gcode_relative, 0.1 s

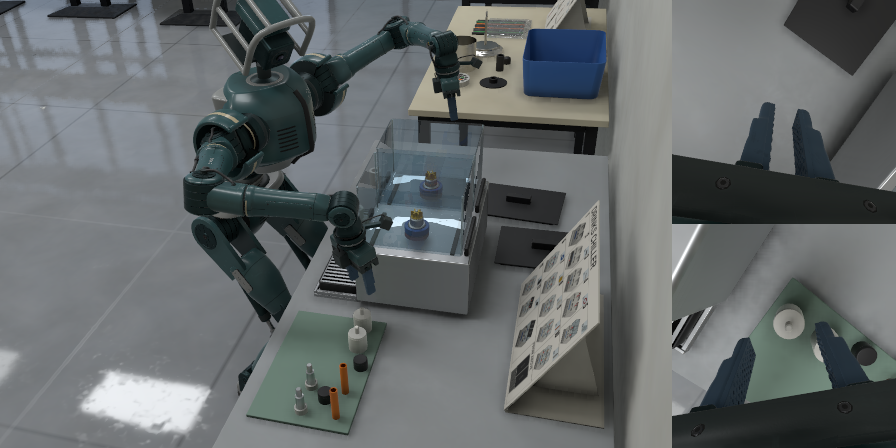R 509 -352 142, 7 15 -99, 91 -42 0, 55. L 432 328 243, 13 4 -99, 49 -87 3, 18. Base. Camera 1195 -1468 1158, -46 70 -55, 85 51 -7

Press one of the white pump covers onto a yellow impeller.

T1 G91 G1 X-0.2 Y-1.3 Z-11.5
